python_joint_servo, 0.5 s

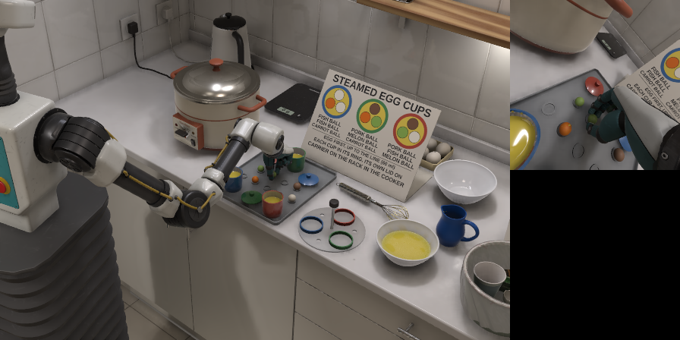R joints 28 27 81 33 -73 -12, 568 -407 20, 0 0 -100, 99 13 0, 15, tips 15 32 124, 24 61 125, 6 62 125, -10 40 65, -21 39 58. Torso joints 407. Base. Camera -952 -1046 1236, 73 34 -59, 42 -91 0
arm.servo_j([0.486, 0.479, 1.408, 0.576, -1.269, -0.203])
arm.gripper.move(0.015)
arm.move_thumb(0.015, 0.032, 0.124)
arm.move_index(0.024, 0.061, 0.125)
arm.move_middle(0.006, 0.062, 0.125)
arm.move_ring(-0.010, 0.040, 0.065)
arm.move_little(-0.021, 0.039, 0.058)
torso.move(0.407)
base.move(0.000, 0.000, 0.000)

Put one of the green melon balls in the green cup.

arm.servo_j([0.551, 0.509, 1.470, 0.592, -1.387, -0.165])
arm.gripper.move(0.000)
arm.move_thumb(0.016, 0.043, 0.121)
arm.move_index(0.023, 0.054, 0.123)
arm.move_middle(0.006, 0.056, 0.123)
arm.move_ring(-0.010, 0.040, 0.059)
arm.move_little(-0.021, 0.039, 0.054)
